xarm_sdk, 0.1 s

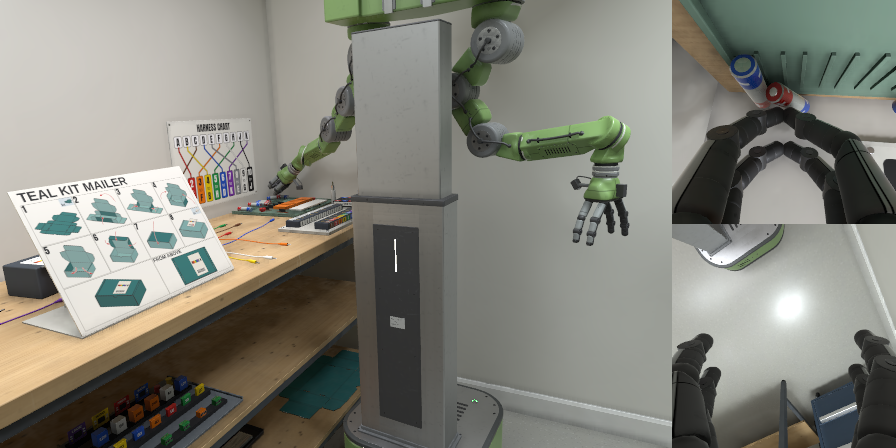R 40 -478 37, 0 0 -100, 89 -46 0, 126, tips 18 -74 147, 18 74 147, -18 74 147, -18 -74 147. L 354 868 55, 2 79 -61, -100 -1 -6, 0, tips 19 5 147, 18 -7 148, -18 -7 146, -18 6 146. Base. Camera -1335 -569 370, 82 54 -22, 54 -84 -5
right.set_servo_cartesian([39.9, -478.2, 37.2, -179.9, 0.0, 62.4])
right.set_gripper_position(850)
right.move_thumb(18.4, -73.8, 146.7)
right.move_index(18.4, 73.7, 146.7)
right.move_middle(-18.4, 73.7, 146.7)
right.move_ring(-18.4, -73.7, 146.7)
left.set_servo_cartesian([354.3, 868.4, 55.0, -174.7, 52.0, -85.0])
left.set_gripper_position(0)
left.move_thumb(18.6, 5.2, 147.1)
left.move_index(18.4, -6.8, 147.6)
left.move_middle(-18.4, -6.6, 146.1)
left.move_ring(-18.4, 6.4, 146.2)
base.move(0.0, 0.0, 0.0)

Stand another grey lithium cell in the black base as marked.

right.set_servo_cartesian([39.8, -478.2, 37.2, -179.9, 0.0, 62.4])
left.set_servo_cartesian([353.6, 867.6, 51.6, -174.8, 51.8, -85.1])
left.move_thumb(18.8, 0.2, 145.2)
left.move_index(18.4, 0.8, 144.8)
left.move_middle(-18.4, -2.0, 144.7)
left.move_ring(-18.4, 2.3, 144.7)
